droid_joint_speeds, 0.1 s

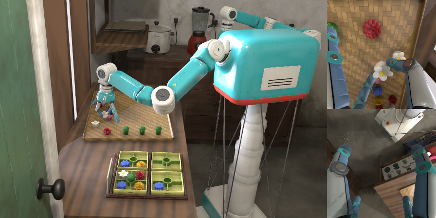R joints 91 19 -58 98 93 -105 7, 353 21 280, 0 0 -100, 0 100 0, 126, tips 0 -73 123, 72 0 123, 0 72 123, -72 0 123. L joints -27 50 51 91 -123 99 82, 147 731 81, 11 5 -99, -48 88 -1, 29, tips 0 21 123, 91 0 113, 0 -22 124, -90 0 114. Torso joints 472. Base. Camera -1272 979 792, 84 -32 -43, -33 -94 5

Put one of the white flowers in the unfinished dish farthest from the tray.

[0.00, 0.00, 0.00, 0.00, 0.00, 0.00, 0.00, 0.00, 0.000, 0.000, 0.000, 0.000, 0.000, 0.000, 0.000, 0.000, 0.000, 0.000, 0.000, 0.000, -0.63, -0.39, 0.37, 0.46, 0.19, -0.08, -0.25, 0.89, 0.000, 0.000, 0.000, 0.000, 0.000, 0.000, 0.000, 0.000, 0.000, 0.000, 0.000, 0.000, 0.001, 0.000, 0.000, 0.00]
